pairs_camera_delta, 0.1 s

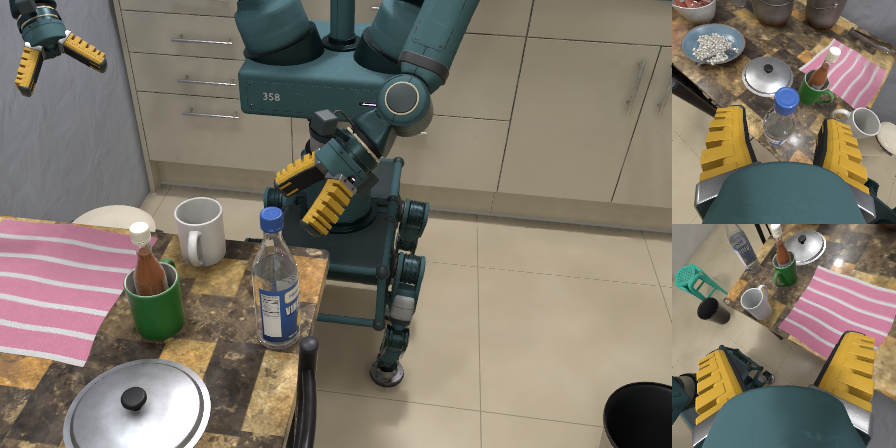R -448 -237 1121, 43 90 -5, -86 39 -33, 87. L -52 -24 909, -74 67 9, -43 -56 71, 69. Camera 780, 1 -79 -62

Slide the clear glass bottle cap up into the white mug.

R: position x=+0 y=+0 z=+0 | L: position x=-22 y=+20 z=+2 rotation rx=-0.1 ry=+0.0 rz=+0.0 grip=-5
